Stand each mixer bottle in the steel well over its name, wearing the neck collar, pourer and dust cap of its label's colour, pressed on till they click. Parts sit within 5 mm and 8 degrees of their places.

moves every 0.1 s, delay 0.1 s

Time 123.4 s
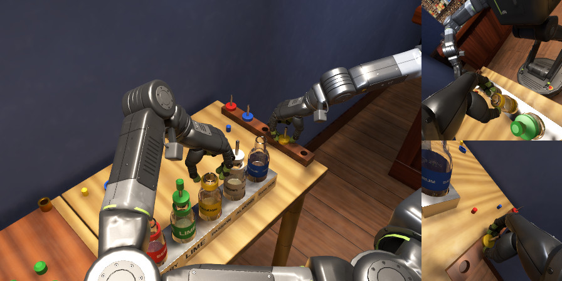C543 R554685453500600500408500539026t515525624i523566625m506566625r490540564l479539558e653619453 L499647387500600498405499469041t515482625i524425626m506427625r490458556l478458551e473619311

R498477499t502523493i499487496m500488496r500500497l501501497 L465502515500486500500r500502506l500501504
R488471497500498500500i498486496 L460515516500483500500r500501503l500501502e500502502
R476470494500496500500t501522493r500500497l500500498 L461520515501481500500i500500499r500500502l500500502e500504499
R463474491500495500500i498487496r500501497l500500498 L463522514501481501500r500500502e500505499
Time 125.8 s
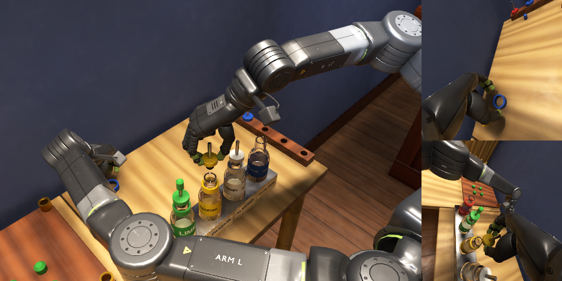C543 R500639388500600500401500489025t515526624i524566625m506566625r490542556l478542551e594596427 L436684415501600500485500401050t515486624i524421625m506421625r490460566l478460559e477631331

R502502497
hold
hold
L502498499
hold
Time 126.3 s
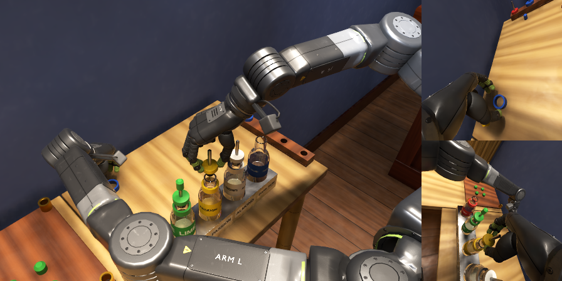C543 R500641386500600500401500488025t515526624i524566625m506566625r490542556l478542551e594597427 L436684415501600500485500401050t515486624i524421625m506421625r490460566l478460559e477631331

hold
R502501501 L502501499
R502504501 L502503499
R502505500 L502504500501500501500
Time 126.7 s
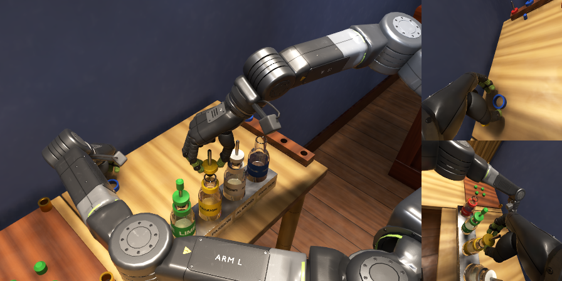C543 R500642387500600500401500489025t515526624i524566625m506566625r490542556l478542551e594597427 L436685414501600499485500401050t515486624i524421625m506421625r490460566l478460559e476632330

R502504500 L502503500
R502504500 L502504499
R502504500 L501504499
R502505499 L501504500
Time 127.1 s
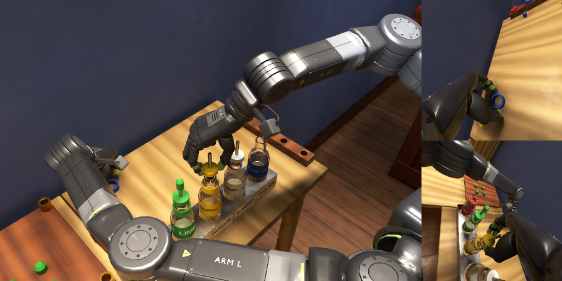C543 R500644387500600500401500489025t515526624i524566625m506566625r490542556l478542551e594598428 L436687414500600500485500401050t515486624i524421625m506421625r490460566l478460559e476633330

R502505499 L502503500
R502505500 L502504500
R501504500 L502504499
R501504500500500501500 L502504500
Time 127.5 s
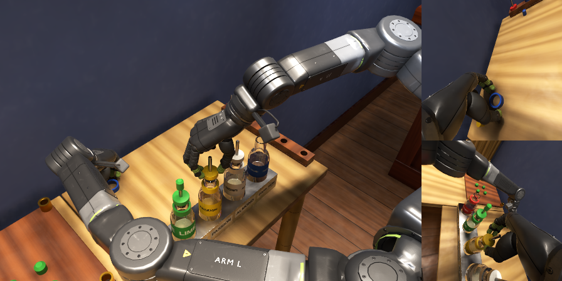C543 R500646387500600500401500489025t515526624i524566625m506566625r490542556l478542551e594599428 L436689415500600500485500401050t515486624i524421625m506421625r490460566l478460559e477634330

R502504499 L501503500
R502504500
R501504500
R501505500
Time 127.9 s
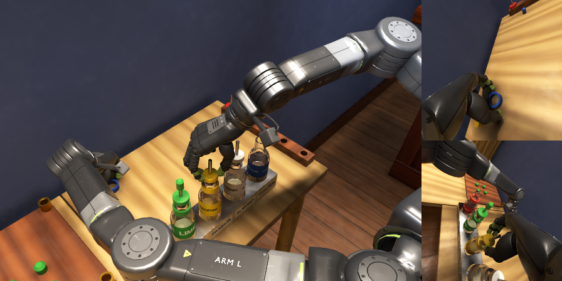C543 R500648387499600500401499488025t515526624i524566625m506566625r490542556l478542551e594600429 L436691415500600500485500401050t515486624i524421625m506421625r490460566l478460559e477635331

R502507500
R502509500
R501499500
hold
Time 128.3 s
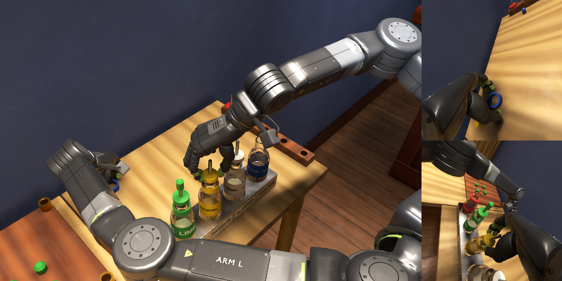C543 R500648387499600500401499489025t515526624i524566625m506566625r490542556l478542551e594600429 L436691415500600500485500401050t515486624i524421625m506421625r490460566l478460559e477635331

hold
hold
hold
hold
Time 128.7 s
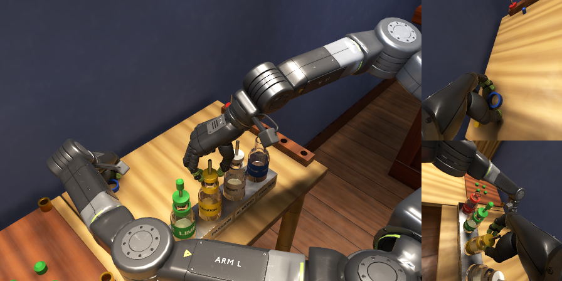C543 R500648387499600500401499488025t515526624i524566625m506566625r490542556l478542551e594600429 L436691415500600500485500401050t515486625i524421625m506421625r490460566l478460559e477635331

hold
R502498500t501512497i499493498m500494498 Lt500494500i500505500m500506500
Rt500501500i500499500m500499500 L502500500t500489500i500511500m500511500
Rt500499500i500501500m500501500 Lt500488500i500512500m500512500
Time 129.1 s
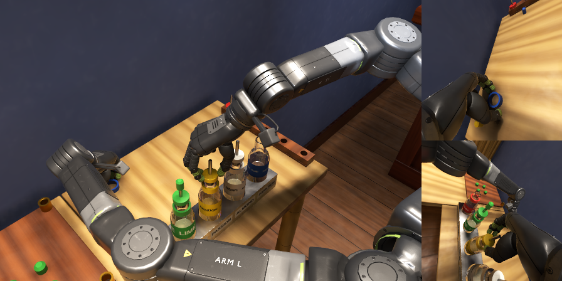C543 R500648387499600500401499489027t515524624i524566625m506566625r490542556l478542551e594600429 L436691415500600500485500401040t515481625i524426625m506427626r490460566l478460559e477635331

R501496499t500499500i500502500m500502500 Lt500489500i500511500m500512500
R501485500t500499500i500502500m500502500 Lt500501500i500500501m500502500
R502472500t500498500i500503500m500503500 Lt501493498i499501499m500502498
R504458501500501500500t500493500i500508500m500509500r500500503l500499503 L501500499t501486496i499503498m500503497r500500497l501500498
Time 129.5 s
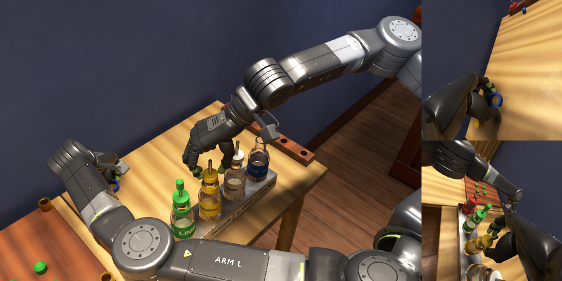C543 R500643387499600500401499489031t515523624i524569625m506569626r490542556l478542551e595598428 L436691415500600500485500401033t515479625i524431626m506432626r490460566l478460559e477635331

R507452504500503500500t500494500m500508500r500499503 L502498499t501481495i499507498m500506497
R518460513500505500500i499505500r500498507l501498506 L504488499t501484496r500500497l501500497
R531475523500506500500 L509476500i499509499m500508498r500500497
R541490531500508500500l500500503 L522466501499499500500i498509498l500500498
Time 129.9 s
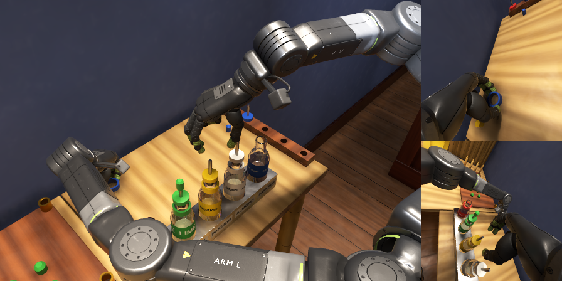C543 R507628392499600500400499495044t515517624i524576625m506577626r490540562l478539557e602590430 L437687415500600500486500401030t515476624i524430625m506432625r490460562l479460556e476633329

R545503534500509500500r500500502l500500502 L536463502498499500500r500500497l500500498
R545512535500510499500r500500502 L543464501497499501500
R544515534500511499500e543502522 L546466500497499500500i499508498r500499497l500499498e497480484
R543517533500511499500r500500502l501500501e543503519 L546467501497499500500
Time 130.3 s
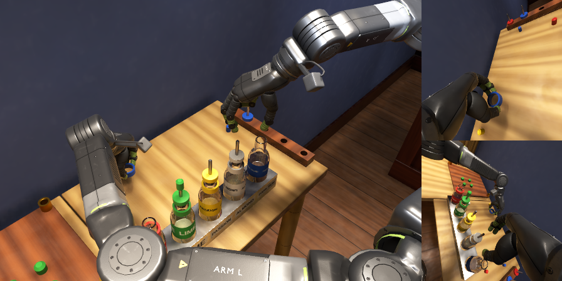C543 R525631406499600500400499509045t515517624i523576625m506577626r490540565l478539559e620590441 L453672415499600497487497401030t515477624i524431625m506432625r490460559l479460554e474625320

R543518533500511499500e544505517 L546467501497499500500r500499498l500499498
R544519533500512499500 L548468502496499500500
R543518533500512500500 L548469502496498500500r500499498l500499498
R543518533500512500500 L549471502496498500500
